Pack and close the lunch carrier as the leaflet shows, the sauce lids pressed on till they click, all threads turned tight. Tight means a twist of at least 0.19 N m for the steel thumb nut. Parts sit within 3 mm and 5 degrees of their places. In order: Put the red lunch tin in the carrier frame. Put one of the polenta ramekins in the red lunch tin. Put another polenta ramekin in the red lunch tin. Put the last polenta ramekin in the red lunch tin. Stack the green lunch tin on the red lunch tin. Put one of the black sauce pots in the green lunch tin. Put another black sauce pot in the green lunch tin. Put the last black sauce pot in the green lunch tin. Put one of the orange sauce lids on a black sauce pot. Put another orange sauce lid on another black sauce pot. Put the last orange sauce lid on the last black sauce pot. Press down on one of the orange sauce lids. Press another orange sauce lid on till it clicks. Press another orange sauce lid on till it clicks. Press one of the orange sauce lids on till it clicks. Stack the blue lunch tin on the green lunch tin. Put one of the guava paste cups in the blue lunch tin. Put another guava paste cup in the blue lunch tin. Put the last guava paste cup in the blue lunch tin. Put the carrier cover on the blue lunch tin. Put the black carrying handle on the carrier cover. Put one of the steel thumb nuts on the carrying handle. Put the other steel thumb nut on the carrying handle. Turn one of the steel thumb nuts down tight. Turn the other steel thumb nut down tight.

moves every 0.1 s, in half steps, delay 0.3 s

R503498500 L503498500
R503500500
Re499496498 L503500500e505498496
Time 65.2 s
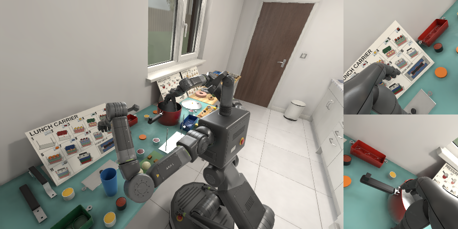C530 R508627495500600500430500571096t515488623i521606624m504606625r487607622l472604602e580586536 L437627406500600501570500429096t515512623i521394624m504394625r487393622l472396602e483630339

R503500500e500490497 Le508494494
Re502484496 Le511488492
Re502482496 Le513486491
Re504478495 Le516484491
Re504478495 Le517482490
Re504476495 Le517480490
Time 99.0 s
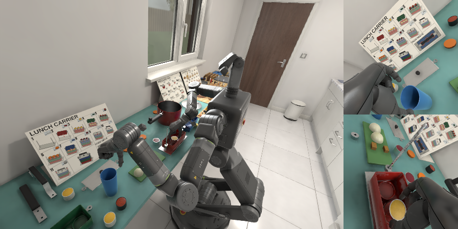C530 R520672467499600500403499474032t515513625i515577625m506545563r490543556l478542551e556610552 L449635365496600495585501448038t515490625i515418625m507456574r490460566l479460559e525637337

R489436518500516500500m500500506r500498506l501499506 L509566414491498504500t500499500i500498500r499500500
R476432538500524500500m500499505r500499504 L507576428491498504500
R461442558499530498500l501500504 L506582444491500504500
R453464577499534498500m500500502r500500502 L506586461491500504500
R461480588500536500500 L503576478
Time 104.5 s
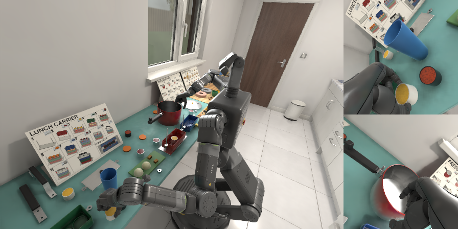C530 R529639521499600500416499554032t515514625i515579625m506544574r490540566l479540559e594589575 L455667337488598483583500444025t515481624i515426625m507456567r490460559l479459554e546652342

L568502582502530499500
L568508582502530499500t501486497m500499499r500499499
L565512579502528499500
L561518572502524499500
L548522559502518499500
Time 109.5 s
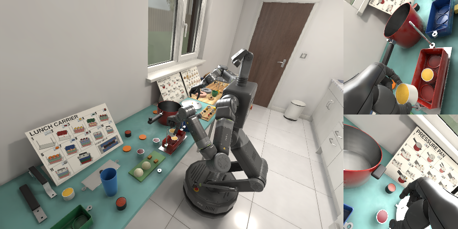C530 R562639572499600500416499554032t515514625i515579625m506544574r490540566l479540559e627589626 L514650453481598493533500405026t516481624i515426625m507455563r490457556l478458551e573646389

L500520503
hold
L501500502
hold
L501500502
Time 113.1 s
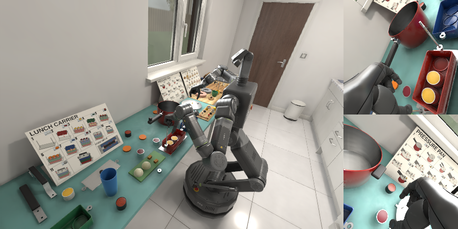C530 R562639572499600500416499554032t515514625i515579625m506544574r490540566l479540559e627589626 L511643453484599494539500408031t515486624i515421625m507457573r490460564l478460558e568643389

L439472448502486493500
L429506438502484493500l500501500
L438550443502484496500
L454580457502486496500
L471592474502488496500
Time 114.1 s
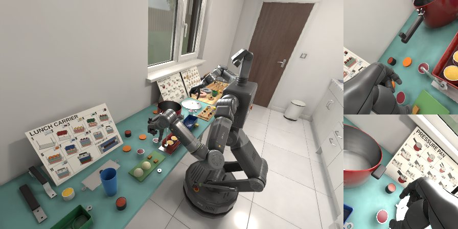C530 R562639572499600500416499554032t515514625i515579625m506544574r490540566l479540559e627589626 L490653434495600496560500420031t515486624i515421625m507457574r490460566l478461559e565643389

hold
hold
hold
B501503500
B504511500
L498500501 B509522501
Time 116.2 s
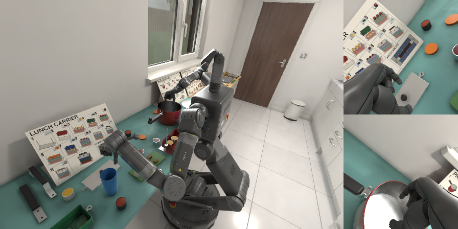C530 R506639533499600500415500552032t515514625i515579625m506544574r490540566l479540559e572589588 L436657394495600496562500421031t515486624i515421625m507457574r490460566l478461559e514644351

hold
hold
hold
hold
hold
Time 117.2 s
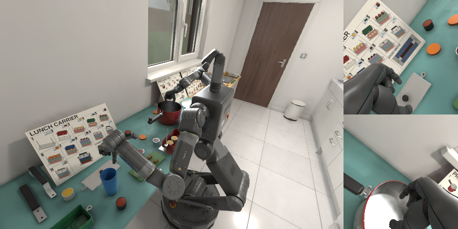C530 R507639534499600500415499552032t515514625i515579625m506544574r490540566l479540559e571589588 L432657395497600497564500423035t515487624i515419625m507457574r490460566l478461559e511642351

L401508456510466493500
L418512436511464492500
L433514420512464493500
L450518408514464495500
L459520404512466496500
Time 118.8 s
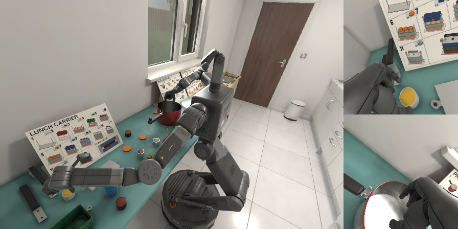C530 R507639534499600500415499552032t515514625i515579625m506544574r490540566l479540559e571589588 L394670358505598520596500473037t515489624i515418625m507457574r490460566l478461559e489630356

L501526504
L501530502
L501526502
L501518502
L501508502
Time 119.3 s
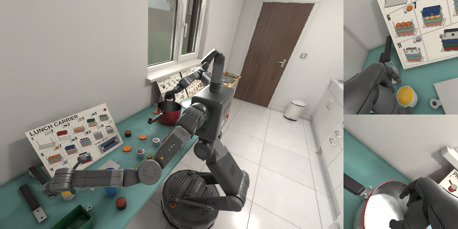C530 R507639534499600500415499552032t515514625i515579625m506544574r490540566l479540559e571589588 L394675358505598520596500473037t515489624i515418625m507457574r490460566l478461559e489632357

hold
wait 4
L502494499
hold
hold
hold
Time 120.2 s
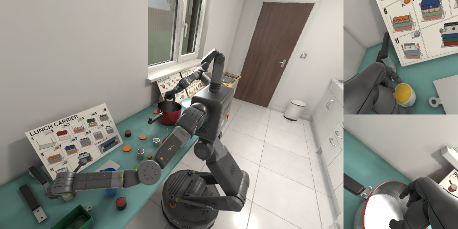C530 R507639534499600500415499552032t515514625i515579625m506544574r490540566l479540559e571589588 L394679358505598520596500473037t515489624i515418625m507457574r490460566l478461559e489634359

Lt500496500i500503500
Lt500494500i500505500
Li500505500
Lt500496500i500505500
Lt500496500i500505500
Li500505500
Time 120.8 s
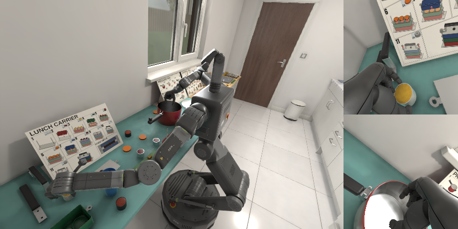C530 R507639534499600500415499552032t515514625i515579625m506544574r490540566l479540559e571589588 L394678358505598520596500473031t515485624i515421625m507457574r490460566l478461559e489633359

Lt500499500i500501500
Lt500494499i501506499m500500499r500500499
Lt501489498i502511498m500500497r500500497l501499498
Lt501486497i502514497l501499497
Lt501487498m500500497r500500497
L502486503t501486498i501515497m500500497r500500497l501500498
L504472505m500500497l501500498
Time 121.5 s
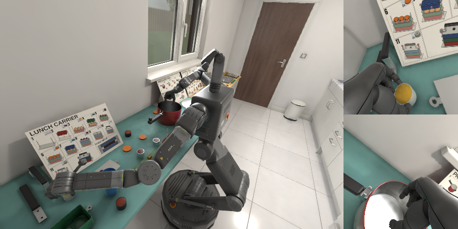C530 R507639534499600500415499552032t515514625i515579625m506544574r490540566l479540559e571589588 L394678358505598520596500473026t515482624i515425625m507457573r490460565l478461559e489633359

L508464511500502500500t501485498m500500497r500500497l500500498
L515462524500506500500
L524464542500510500500m500500497r500499497l500500498
L534464559500514500500
L542468574502518499500m500500497r500499498l500499498e527508485
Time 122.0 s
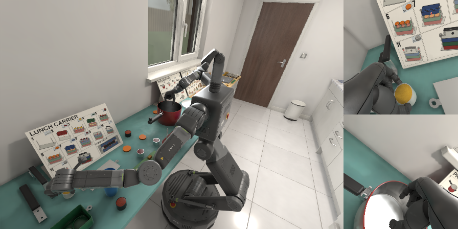C530 R507639534499600500415499552032t515514625i515579625m506544574r490540566l479540559e571589588 L395674359505598520596500473025t515482624i515426625m507457568r490460561l479460555e490632357

L547468584502522499500
L550468592500526500500m500499498r500499498
L552470594500530500500
L550472592502530499500r500499499l500499499
L552474594502530499500
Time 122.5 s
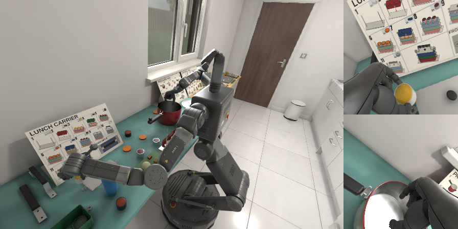C530 R507639534499600500415499552032t515514625i515579625m506544574r490540566l479540559e571589588 L404666375508598519591500460025t515482624i515426625m507457564r490459558l478460552e496634354

L552476594502530499500
L552476594502530499500
L552476594502528499500
L550478592502526499500
L548482586500522500500
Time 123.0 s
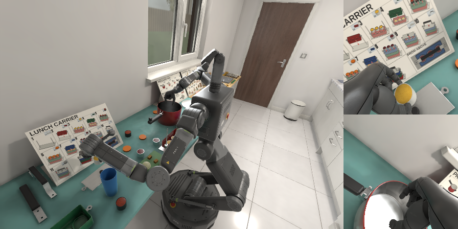C530 R507639534499600500415499552032t515514625i515579625m506544574r490540566l479540559e571589588 L419658402513598515575500434026t515482624i515426625m507456563r490458556l478458551e498637354

L543488578500518500500
L532500561502512499500
L525508544502510499500
L515508524
hold
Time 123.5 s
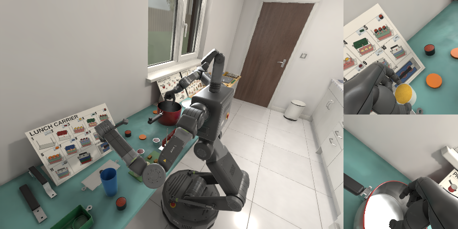C530 R507639534499600500415499552032t515514625i515579625m506544574r490540566l479540559e571589588 L430655422516598512561500421026t515482624i515426625m507456563r490458556l478458551e495636356

hold
hold
B499497500
B495489500
B490477500
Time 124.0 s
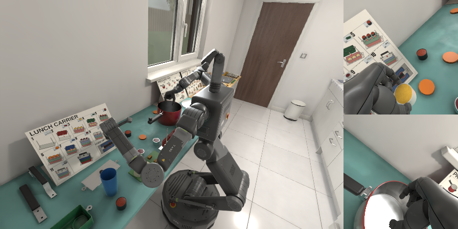C530 R507639534499600500415499552032t515514625i515579625m506544574r490540566l479540559e571589588 L433656428517598512558500418026t515482624i515426625m507456563r490458556l478458551e494637357

B486466499
B482456499
B478448499
B476443499
B475442499
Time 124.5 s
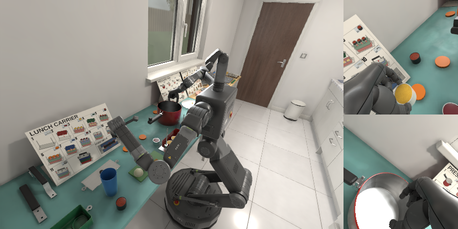C530 R519639543499600500415499553032t515514625i515579625m506544574r490540566l479540559e585589597 L445656437517598512558500418026t515482624i515426625m507456563r490458556l478458551e506637366

B476443499
B477446499
B480452499
B483459499
B487469499
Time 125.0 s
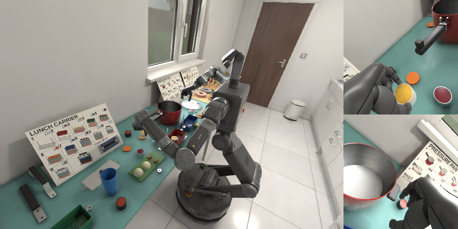C530 R547639562499600500415499553032t515514625i515579625m506544574r490540566l479540559e611589616 L473656457517598512558500418026t515482624i515426625m507456563r490458556l478458551e533637386

B492481500
B497493500
hold
hold
hold
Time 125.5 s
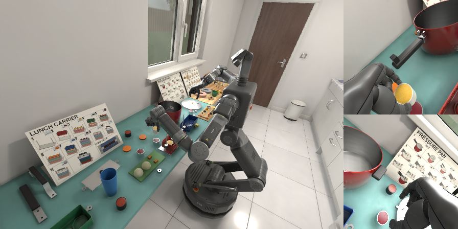C530 R561639572499600499415499553032t515514625i515579625m506544574r490540566l479540559e624589625 L487656467517598512557500418026t515482624i515426625m507456563r490458556l478458551e545637395

hold
hold
hold
hold
L500498500
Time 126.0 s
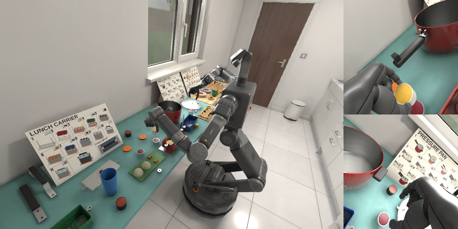C530 R560639571499600500415499553032t515514625i515579625m506544574r490540566l479540559e625589625 L485656466517598512557500418026t515482624i515426625m507456563r490458556l478458551e545637395

hold
hold
L516486505500502500500
L534476512500506500500
L558478522500510500500
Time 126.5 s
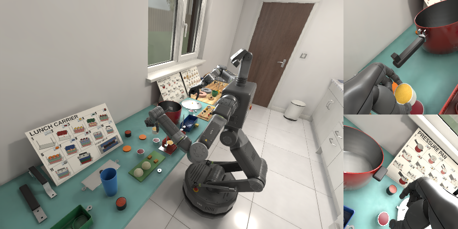C530 R560639571499600500415499553032t515514625i515579625m506544574r490540566l479540559e624589625 L485656466517598512557500418026t515482624i515426625m507456563r490458556l478458551e545637395

L577488527500514500500
L590498531500518500500
L591502532500520500500
L592508534500520500500
L588510532500520500500
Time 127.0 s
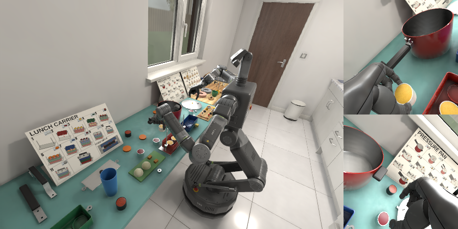C530 R560639571499600500415499553032t515514625i515579625m506544574r490540566l479540559e625589625 L498653470518598511550500414026t515482624i515426625m507456563r490458556l478458551e548638393

L581514529502518499500
L571518525500514497500
L551522519499510498500
L534524512500506500500
L518516507500504500500
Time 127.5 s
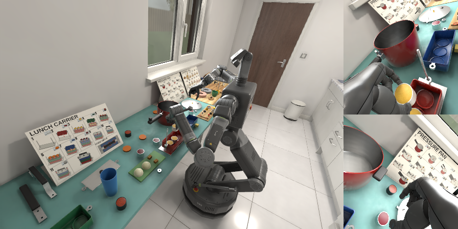C530 R560639571499600500415499553032t515514625i515579625m506544574r490540566l479540559e624589625 L521656478519598508535501406026t515482624i515426625m507456563r490458556l478458551e555643393

hold
hold
hold
hold
hold
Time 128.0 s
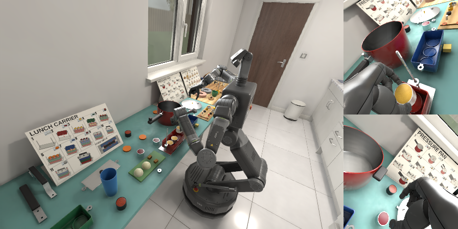C530 R560639571499600500415499553032t515514625i515579625m506544574r490540566l479540559e624589625 L528660480520598506531500405026t515482624i515426625m507456563r490458556l478458551e558645393

L498500501
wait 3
L501510502
L501524502
L500534500
L500538500
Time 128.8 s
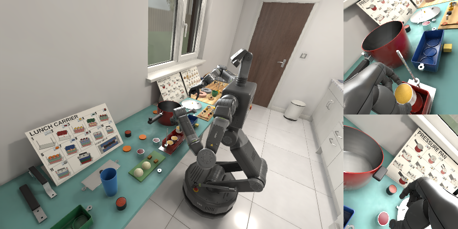C530 R560639571499600500415499553032t515514625i515579625m506544574r490540566l479540559e624589625 L527661480520598506531500405026t515482624i515426625m507456563r490458556l478458551e558645393

L501536502
L501532502
L501524502e516514505
L501518502
L500514500
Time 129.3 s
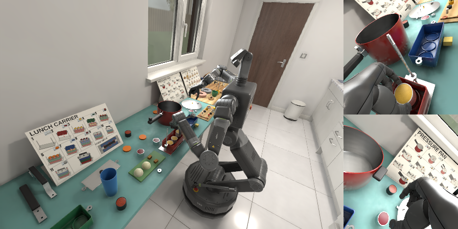C530 R560639571499600500415499553032t515514625i515579625m506544574r490540566l479540559e624589625 L527671480520598506531500405026t515482624i515426625m507456563r490458556l478458551e563648393

L500510500
L501504502
hold
hold
hold
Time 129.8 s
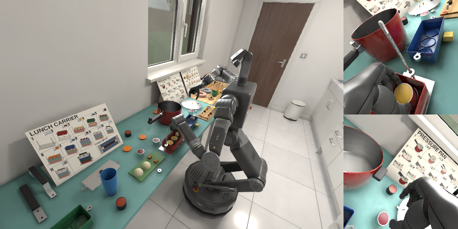C530 R560639571499600500415499553032t515514625i515579625m506544574r490540566l479540559e625589625 L527675480520598506531500405026t515482624i515426625m507456563r490458556l478458551e566650394

Lt501492499i501507499
Lt500499500i500501500
Lt500501500i500499500
L500496500t500502500i500499500
L500486500t500502500i500498500
L501476502t500502500i500498500
L501466502
L502462499m500501505r500501504l501502502
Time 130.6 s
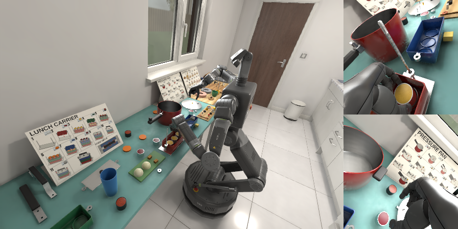C530 R560639571499600500415499553032t515514625i515579625m506544574r490540566l479540559e624589625 L527675480520598506531500405029t515484625i515424625m507456563r490458556l478458551e565650394

L507460485500498500500m500501507l501503503
L515462469500494500500m500501507r500501507l501502505
L525472449500494503500i500499500m500500506r500501505
L531482430500492503500r500501504l500500503
L530488413498490501500m500499503r500500502e605514487
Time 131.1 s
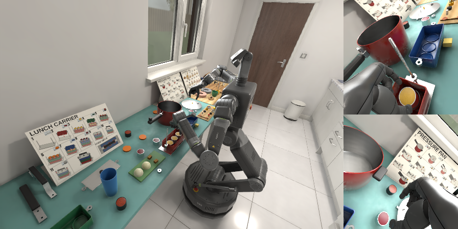C530 R560639571499600500415499553032t515514625i515579625m506544574r490540566l479540559e624589625 L528666478520598506532500405031t515485625i515422625m507457569r490459560l479461554e565647391

L526490404497488502500r500500502l500500502
L511488400497488502500
L494482398497486502500l500500502
L480478398498484504500
L472476401496484505500
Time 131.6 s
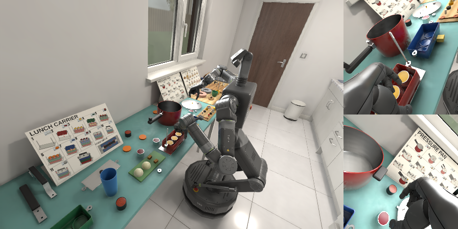C530 R560639571499600500415499553032t515514625i515579625m506544574r490540566l479540559e625589625 L535661457516598508541501409032t515485625i515421625m507456574r490460565l478461558e590649388

L466474403495486504500
L462472404495484504500
L458470406497484502500
L452470408497484502500
L444470414495486504500
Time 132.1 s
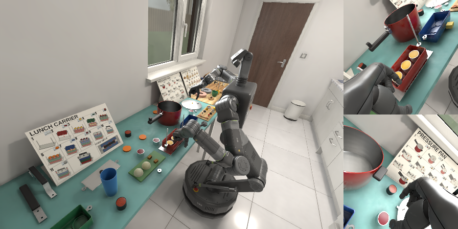C530 R560639571499600500415499553032t515514625i515579625m506544574r490540566l479540559e625589625 L529655430511599508553501415032t515485625i515421625m507456574r490460566l478461559e597647387

L439470421495486504500
L427472435495486504500
L416474447495486504500
L413480472495488504500
L415484493497490502500
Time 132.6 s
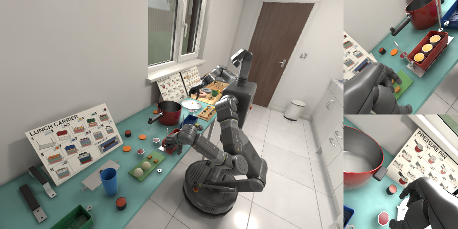C530 R560639571499600500415499553032t515514625i515579625m506544574r490540566l479540559e624589625 L515648407507599507564500423032t515485625i515421625m507456574r490460566l478461559e587640382

L430490509497494502500
L450494517497496502500
L475498513
L492498506
hold
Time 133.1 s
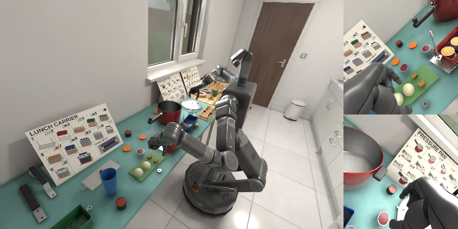C530 R560639571499600500415499553032t515514625i515579625m506544574r490540566l479540559e625589625 L496644402505600505570500429032t515485625i515421625m507456574r490460566l478461559e574633380

hold
hold
L500498503 B500505500
B500514500
B500523500
